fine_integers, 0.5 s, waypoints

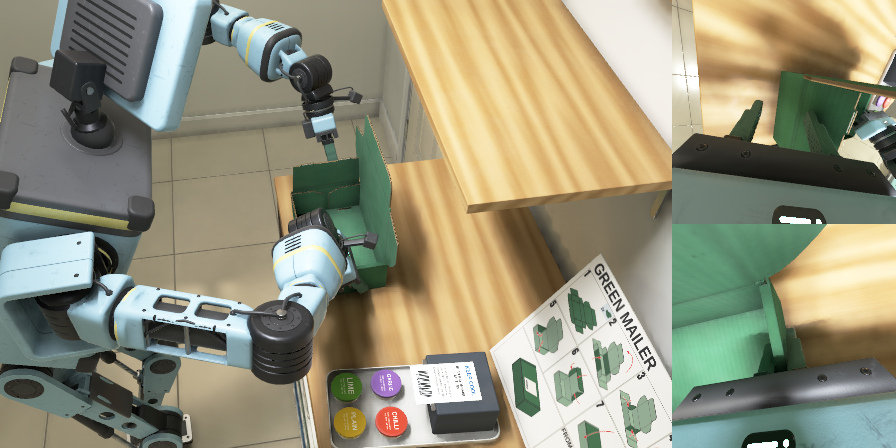R 552 -99 22, 47 2 -88, 3 -100 -1, 9. L 545 175 103, 17 -46 -87, -7 -89 46, 58. Base. Camera 325 -985 1188, 13 67 -73, 98 -18 1
55238,-9905,2211,-30308,-370,-7634,916,54544,17453,10327,26495,-409,2464,5804,0,0,0

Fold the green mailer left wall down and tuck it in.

55178,-9925,1541,-30266,-385,-8051,44,54569,13089,9375,27029,-375,2673,6336,0,4,0
